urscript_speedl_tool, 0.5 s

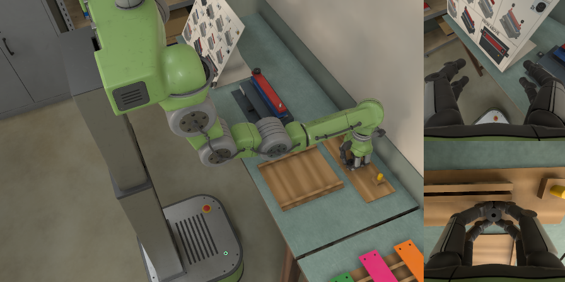R 393 1128 772, 0 100 0, 36 0 -93, 1, tips 19 -9 146, 18 8 146, -18 8 146, -18 -11 146. L -126 1043 1159, 25 62 75, 95 0 -32, 101, tips 18 59 146, 18 -58 147, -18 -58 146, -18 59 147. Base. Camera 1999, -6 78 62, 100 8 0

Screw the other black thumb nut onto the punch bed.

speedl(in_tool([-0.036, -0.077, -0.071, 0.00, 0.00, -0.25]), a=5) # right
rq_move(255) # right
set_thumb([-0.001, 0.004, -0.001]) # right
set_index([0.000, -0.002, 0.000]) # right
set_middle([0.000, -0.003, 0.000]) # right
set_ring([0.000, 0.000, 0.000]) # right
speedl(in_tool([0.000, 0.000, 0.000, 0.00, 0.00, 0.00]), a=5) # left
rq_move(50) # left
set_thumb([0.000, 0.000, 0.000]) # left
set_index([0.000, 0.000, 0.000]) # left
set_middle([0.000, 0.000, 0.000]) # left
set_ring([0.000, 0.000, 0.000]) # left
set_base([0.000, 0.000, 0.000])
